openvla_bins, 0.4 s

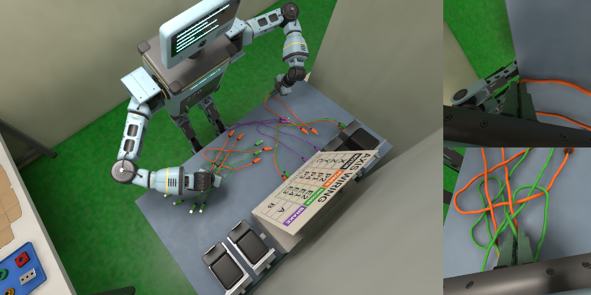R -28 137 1210, 26 -1 97, 90 37 -24, 5. L 297 -318 1434, -44 30 85, 31 94 -17, 4. Base. Camera 1198, -7 -43 -90

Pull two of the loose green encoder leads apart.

128 128 128 128 128 128 1 128 129 129 129 128 128 0 128 128 128
